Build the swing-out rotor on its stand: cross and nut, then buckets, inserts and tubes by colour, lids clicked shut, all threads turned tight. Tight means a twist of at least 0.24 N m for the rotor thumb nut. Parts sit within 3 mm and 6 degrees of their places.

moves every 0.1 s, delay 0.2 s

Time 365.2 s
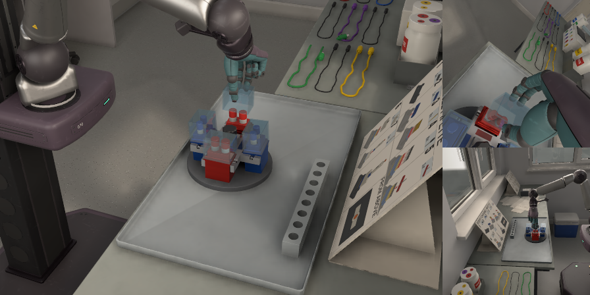C535 R510653520500600500534500594035t515521624i524571625m506571625r490543556l478542551e424573516

R499521501
R499524500
R499523500
R499519500
R499514500
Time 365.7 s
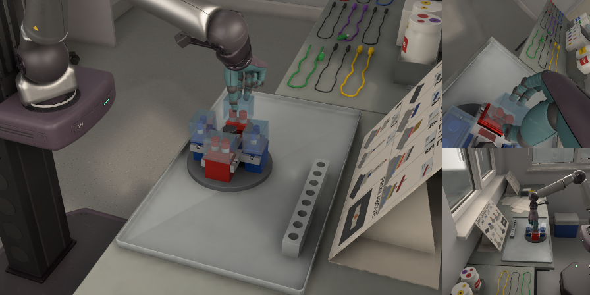C535 R510662520501600499533500594035t515521624i524571625m506571625r490543556l478542551e425574514

R498512500
R498512500
R497512500
R497514499t504539485i497480494m500481493
R497514499t504541483i497479494m499480493
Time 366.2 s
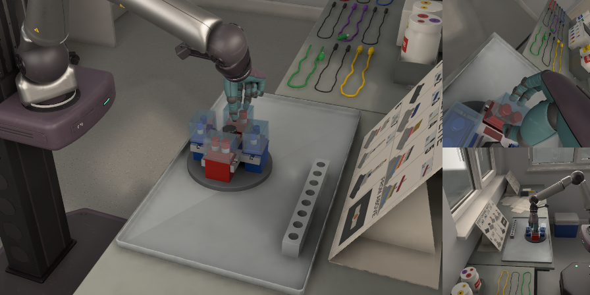C535 R510666520502600499533500594034t515521624i524571625m506571625r490543556l478542551e427575513

Rt505542482i497478493m499479492
Rt505543482i498477493
hold
hold
hold
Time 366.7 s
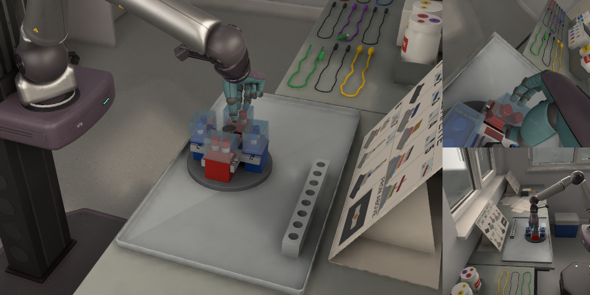C535 R509666520502600499533500594034t514521624i523570625m505570624r490543556l478542551e427575512

R499507499
R499502499
R500498500
R500494500
R500493500
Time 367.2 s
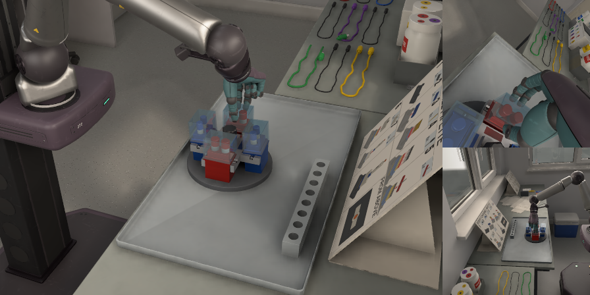C535 R509666520502600499533500594034t515521624i524571625m506571625r490543556l478542551e427575513

hold
hold
Rt505542483i497478493
hold
hold
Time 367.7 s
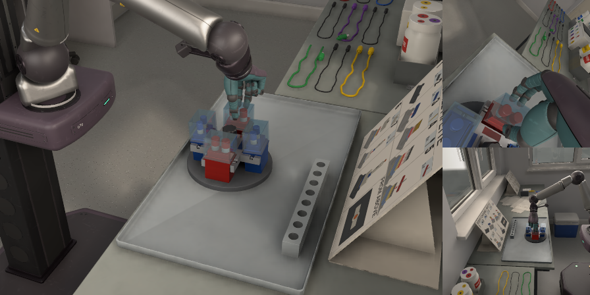C535 R510665520501600499533500594034t515521624i524571625m506571625r490543556l478542551e426575513

hold
R499502500t502522495i500489498m500489497
R499504500501500501500t499500500i501500500m500499500
R499504500t500498500i500502500m500502500
Rt500497500i499504500m500504500
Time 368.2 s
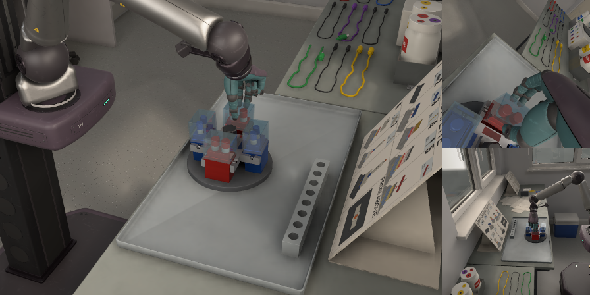C535 R510665520501600499533500594036t515520624i523571625m506571625r490543556l478542551e426575513

Rt500491500i499511500m500511500r500499502l500499502
R499499500t500478499i500522500m500524499r500496503l500499504
R499493500t500479500i501521500m500522500r500499505l500499503
R499483501t500486500r500499503l501499505
R496468500t500489499m501504500r500501505
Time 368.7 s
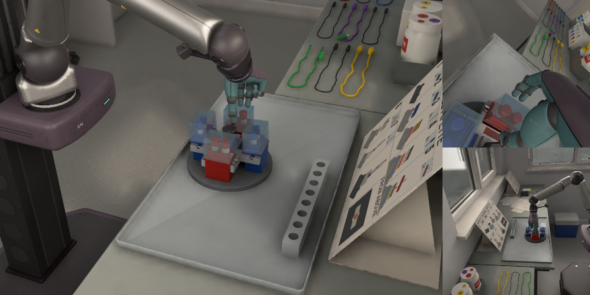C535 R510665521500600500533500594072t515506625i523592626m506593625r490540559l478540554e427576512

R491456502t500497500r500499505l501499504
R480450507t501500500
R469451511499500499500t500501500r500500502
R460456514r500500501
R458462515r500500501
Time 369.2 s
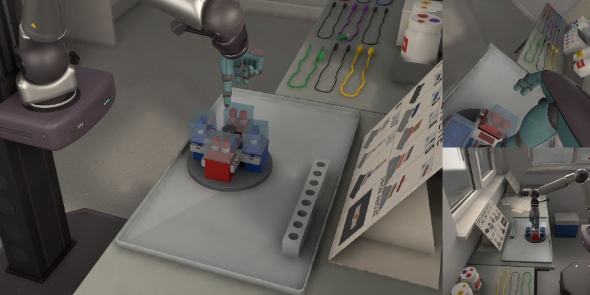C535 R505649522501600500533500594085t515496624i524597626m507597625r490540565l479539559e419570520

R463471513
R472479509
R483488506
hold
hold
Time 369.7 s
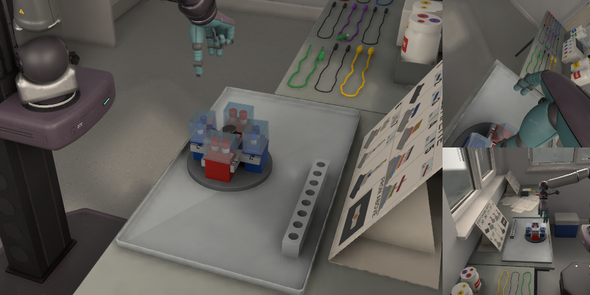C535 R492638527502600499533500594085t515496624i524597626m507597625r490540566l479539559e407563533

hold
hold
hold
hold
hold
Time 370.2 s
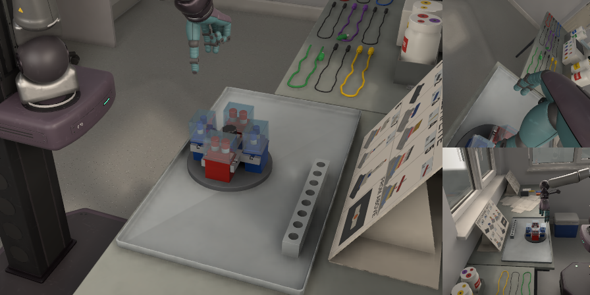C535 R491637527501600499533500594085t515496624i524597626m507597625r490540566l479539559e406563534

hold
hold
hold
hold
hold
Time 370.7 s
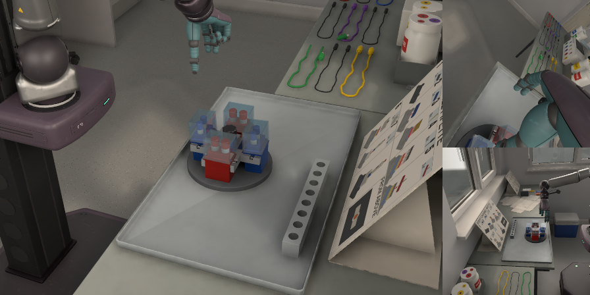C535 R491637527501600499533500594085t515496624i524597626m507597625r490540566l479539559e406563534

done
